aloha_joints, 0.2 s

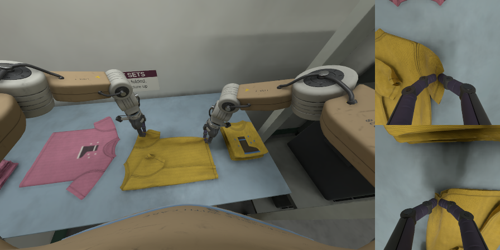R joints 88 7 -119 74 -50 2 -28, 450 -94 48, 11 15 -98, -98 -12 -13, 0, tips 0 -8 146, 0 9 146. L joints 91 19 -115 74 -64 3 -27, 468 229 75, 7 1 -100, 99 12 7, 0, tips 0 8 146, 0 -8 146. Torso joints 557. Base. Head 0 52. Camera 95 1 619, 61 0 -79, 0 -100 0
[1.581, 0.338, -2.004, 1.286, -1.117, 0.052, -0.473, 0.00, 0.000, 0.008, 0.146, 0.000, -0.008, 0.146, 1.537, 0.118, -2.077, 1.295, -0.880, 0.034, -0.481, 0.00, 0.000, -0.008, 0.146, 0.000, 0.009, 0.146, 0.557, 0.000, 0.000, 0.000, 0.002, 0.908]

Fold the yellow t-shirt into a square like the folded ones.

[1.613, 0.405, -1.972, 1.468, -1.141, -0.031, -0.378, 0.00, 0.000, -0.018, 0.131, 0.000, 0.027, 0.123, 1.555, 0.169, -2.065, 1.433, -0.866, -0.083, -0.433, 0.00, 0.000, 0.020, 0.130, 0.000, -0.027, 0.123, 0.557, 0.000, 0.000, 0.000, 0.001, 0.908]
